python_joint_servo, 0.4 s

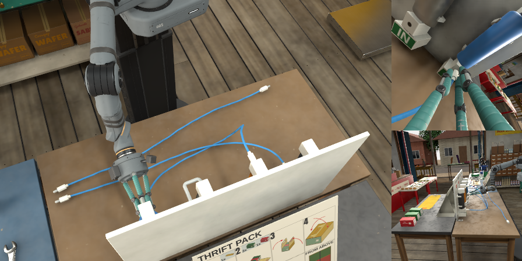R joints 85 -57 99 83 10 -93 116, 624 -347 85, 95 -17 -25, 25 -3 97, 21. Torso joints 914. Base. Camera 987 -415 1201, -42 28 -86, 53 85 1
arm.servo_j([1.481, -0.997, 1.728, 1.453, 0.176, -1.620, 2.027])
arm.gripper.move(0.021)
torso.move(0.914)
base.move(0.000, 0.000, 0.000)

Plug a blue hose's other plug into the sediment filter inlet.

arm.servo_j([1.440, -0.963, 1.751, 1.378, 0.164, -1.579, 2.023])
arm.gripper.move(0.000)
